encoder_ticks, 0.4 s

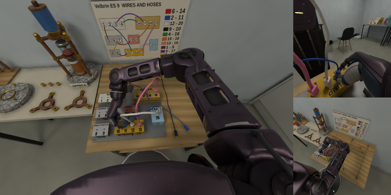R joints 85 5 -109 86 142 -74 -48, 279 80 72, -52 -40 -75, -61 80 0, 8, tips 18 24 105, 17 52 105, 6 38 53, -9 36 47, -18 35 43. Torso joints 593. Base. Head -5 57. Camera 121 -7 521, 54 -4 -84, -8 -100 0
3018,2102,805,3032,3661,1201,1502,8,18,24,105,17,52,105,6,38,53,-9,36,47,-18,35,43,593,0,0,2048,1993,2699

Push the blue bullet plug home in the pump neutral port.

3045,2121,828,3064,3673,1190,1527,0,13,32,105,14,45,106,5,37,63,-9,34,56,-17,33,50,593,0,0,2048,1992,2699
